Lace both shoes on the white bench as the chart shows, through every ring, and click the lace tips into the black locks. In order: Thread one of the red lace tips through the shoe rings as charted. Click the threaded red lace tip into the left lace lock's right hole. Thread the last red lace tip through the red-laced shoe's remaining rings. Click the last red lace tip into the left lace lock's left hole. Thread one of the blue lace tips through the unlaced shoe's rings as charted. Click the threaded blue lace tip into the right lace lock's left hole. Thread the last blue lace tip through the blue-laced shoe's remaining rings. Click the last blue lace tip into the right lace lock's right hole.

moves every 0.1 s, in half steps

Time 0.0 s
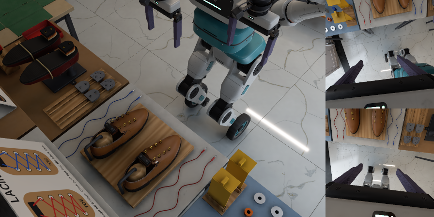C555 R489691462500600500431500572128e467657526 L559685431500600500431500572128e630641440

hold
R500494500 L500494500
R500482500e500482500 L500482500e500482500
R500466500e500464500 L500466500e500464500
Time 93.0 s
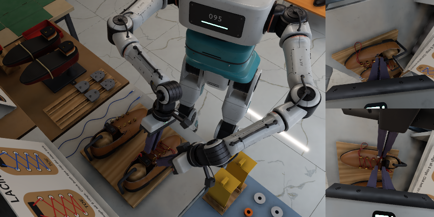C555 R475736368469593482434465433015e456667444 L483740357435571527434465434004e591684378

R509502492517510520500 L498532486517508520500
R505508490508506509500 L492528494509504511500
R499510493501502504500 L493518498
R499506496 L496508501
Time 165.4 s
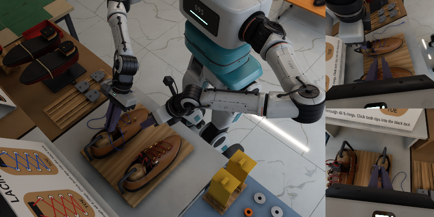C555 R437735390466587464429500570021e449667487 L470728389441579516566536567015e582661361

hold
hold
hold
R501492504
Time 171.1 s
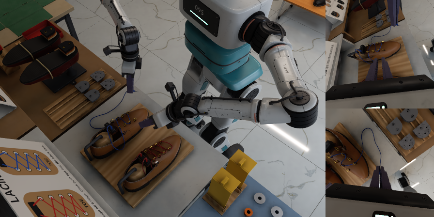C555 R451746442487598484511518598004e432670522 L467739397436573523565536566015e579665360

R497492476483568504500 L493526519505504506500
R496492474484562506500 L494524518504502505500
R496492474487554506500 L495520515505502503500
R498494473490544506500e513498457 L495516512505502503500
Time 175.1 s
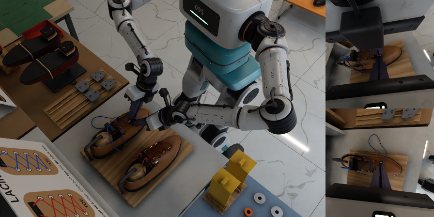C555 R454748411463592488566536566005e448675487 L459751405433569529565536567002e567673360

hold
R500500500500500500514 L500500500
R500500500500500500508
hold
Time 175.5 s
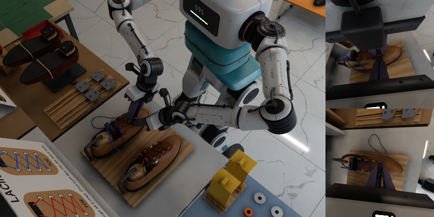C555 R454748411463592487566536566015e448675487 L459751405433569529566536567002e567672360

hold
R500498500497498497500 L502500499
R501492504489494491500 L506502495497500497500
R502486506481490482500e461496552 L511500491493498492500
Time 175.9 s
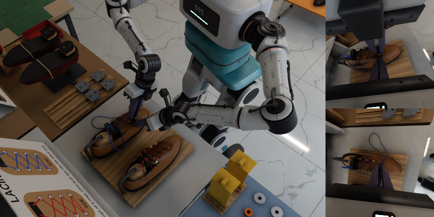C555 R455747412466593483565536567013e446675490 L460751405434569529566536566002e567672360

R507484502478488477500 L515498487487494488500
R512486495476488476500 L520496483483490483500
R521494484476488476500 L521494482481488482500
R527496474475486474500 L521492484480488480500
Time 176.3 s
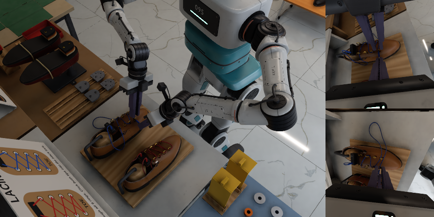C555 R458744410488592462566536566013e438678503 L465750401442580513565536567002e567669360

R528500471475486474500 L519488489479490479500
R525506473476488476500 L515488490482490479500e465466509
R514512480480490480500 L509494492491494489500e485476505
R504516486483490483500 L506500495500500500500
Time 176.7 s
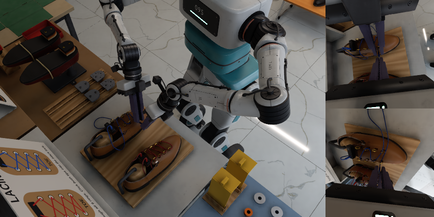C555 R462746404507585447566536566013e436687511 L467748399450587502566536566002e561663362

R501520489486490483500 L506502495504502505500
R501518492487492485500 L505502496504502505500
L502502499503502503500
R500502500497500497500 L500500500
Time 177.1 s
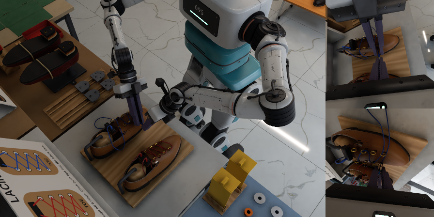C555 R462749403516579442566536567013e436693516 L468748398448585505566536566002e565664361

hold
hold
R500500500500500500488
hold
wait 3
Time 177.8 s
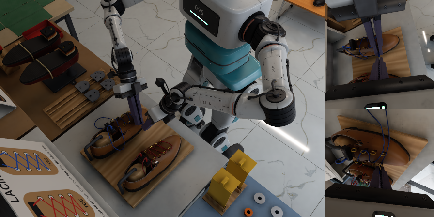C555 R463749403516579441566536566005e436693516 L468748398448585505566536566002e565664361

hold
hold
hold
L500500500500500500514
L500500500500500500513
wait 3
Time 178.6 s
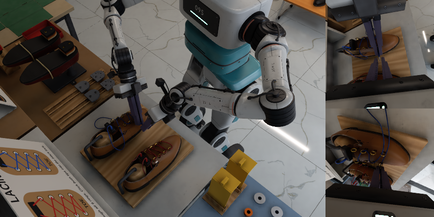C555 R463749403517579441566535566005e436693516 L468748398448585505566536566015e565664361

hold
R500498500 L500498500497498497500
R498490504503502503500e497484497 L506492498490494488500
R499484508505502506500e496476495 L511484498483490480500
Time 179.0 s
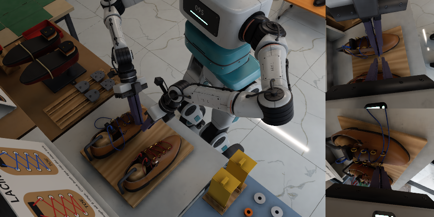C555 R462748403515580442566536566005e435692516 L469748398452587501566536566015e562662362

R501482513505502506500e496478498 L516478500478488477500
R498482513505504506500 L514478498478488477500
R489484512 L504482499484492485500
R481488514 L490488504492496491500
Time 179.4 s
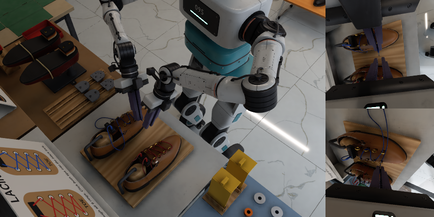C555 R462744406511582444566536566005e435688516 L471743398465592484566536566015e551655367

R466492522499498498500 L469492513496498495500
R451494526 L453492519497498497500
R441496530497498497500 L446494526
R441496530496498495500 L443494529499500498500
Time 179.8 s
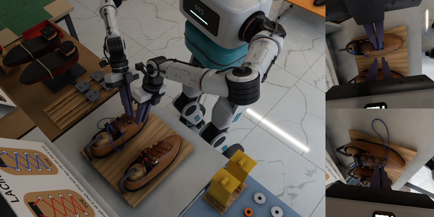C555 R452743412513581443565536566005e433688524 L462741402469593482566535567015e540654372

R447498525496498495500 L450496528496498498500
R458502518495498494500 L461498526493496495500
R469512511488492486500 L476500518485492486500e438488554
R477518507479488479500 L483500514479490479500
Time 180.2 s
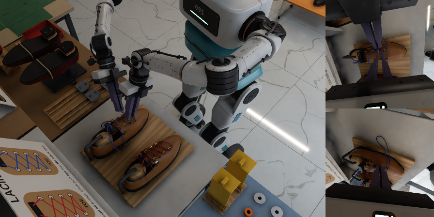C555 R442743416520577439565535567005e433692532 L453741407475593475566535567015e527653381

R481528506476488476500 L486498512476488476500
R484530500476490478500 L492500509479488479500
R492528494485494486500 L493506504487492488500
R498524491 L491512502
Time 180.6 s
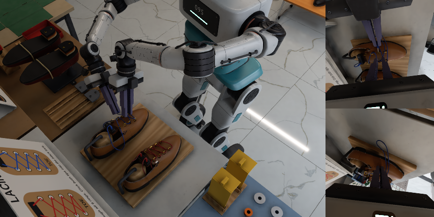C555 R439749416536562431566535566005e436703535 L451741409492591460566535567015e514654395

R502512493
hold
R500500500 L500500500
Re497494500
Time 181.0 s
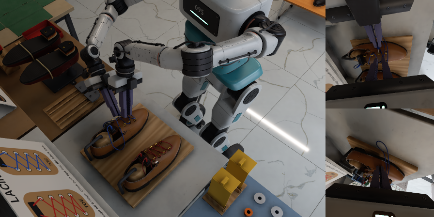C555 R439751415536562431566535566005e436704534 L450742409492591459566536567015e514655396

hold
hold
hold
hold
R498500501
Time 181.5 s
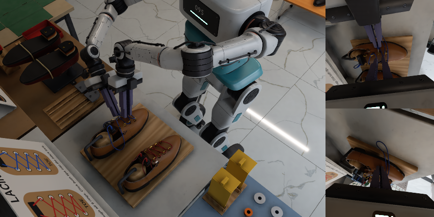C555 R439751415536562431566535566005e436703534 L450742409492591460566536567015e514655396

hold
hold
L500502500
R505496496498498501500 L497506500
R509494492 L496510498
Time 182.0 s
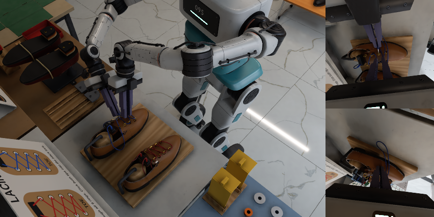C555 R439751415536562431566536566005e436703534 L450743409492591460565536567015e513655396

R512492492 L496510498
R512492492 L494510500
R512494492 L494508500
R511494491 L497508500
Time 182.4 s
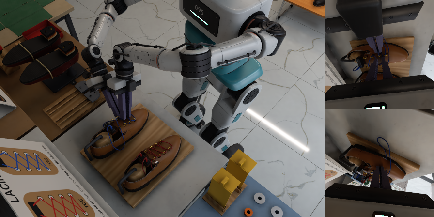C555 R442749413536562431565536566005e436703533 L449745409492591460566536567015e513657397

R506496495
hold
hold
hold
L499500498
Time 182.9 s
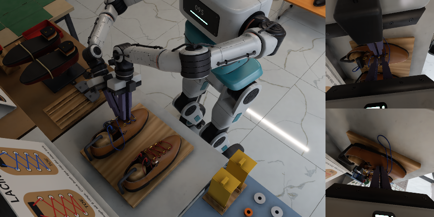C555 R442749413536562431565536567005e436702532 L449746409492591459566536567015e513657397

hold
hold
L500500500500500500485
hold
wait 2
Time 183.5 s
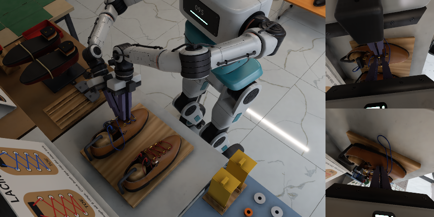C555 R442749413536562431565536566005e436702532 L449746409492591460566536567011e512657397

hold
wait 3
R500500500500500500515
R500500500500500500508
hold
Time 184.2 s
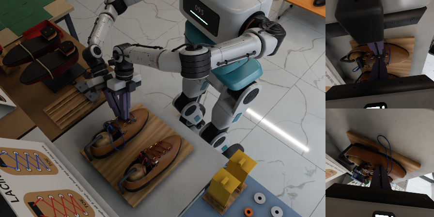C555 R442749413536562431565536567005e436702532 L449746409492591460565536567002e512657397

hold
hold
hold
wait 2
R500496503499500498500 L504498499
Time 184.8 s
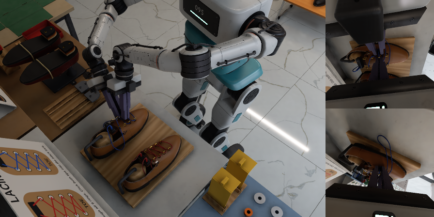C555 R442749413536562431565536567013e436702532 L449746409492591460566536567002e512657397

R498488507496498495500 L510496494499500498500
R502482506496498495500 L515492490497498497500
R508480503496498495500 L518490487496498495500
R517480496500500500500 L518488487500500500500
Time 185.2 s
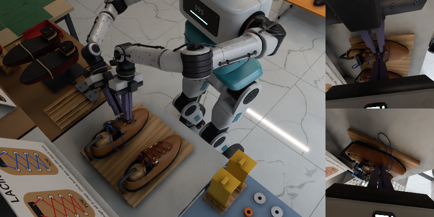C555 R443745414539559429566536566013e436703534 L452744407494590458566536566002e514656395

R524480488508504509500 L518488487508504509500e534478463
R527482482515508514500 L516488488515508514500e549476450
R527486482517510517500 L516488491517510517500
R519492486517510517500 L512490495516508515500
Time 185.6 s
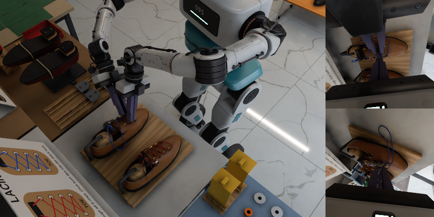C555 R449742411529569434566536566013e434695530 L455741404483593467566536566002e523652385

R509498492517508517500e494458468 L506496498513506512500
R502504496516508515500e495458473 L502498499511506509500
R502504496513508515500 L502500499509504508500
R500502497510506512500 L503500497505502506500
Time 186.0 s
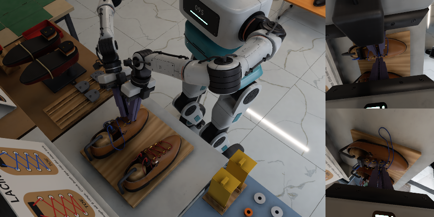C555 R450742409516579441566536566013e433687524 L456741404474593476566536567002e531652378

L502500499503502503500
hold
hold
hold
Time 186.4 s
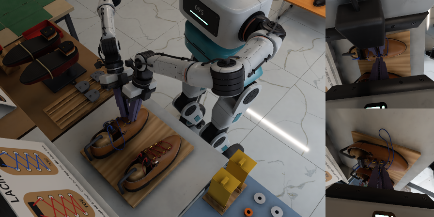C555 R450742409514581442566536566013e433685523 L457741404472593477566536566002e532652377

hold
hold
R503500500
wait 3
R502500499500500500488
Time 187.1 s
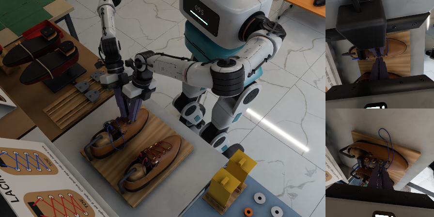C555 R450742409514580442566536566013e433685523 L457741404473593477566536566002e532652377

hold
R500500500
hold
hold
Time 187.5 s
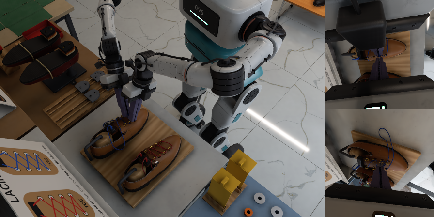C555 R450742409514580442566536566005e433685522 L457741404473593477566536566002e532652377

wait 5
L500500500500500500515
L500500500500500500513
hold
hold
hold
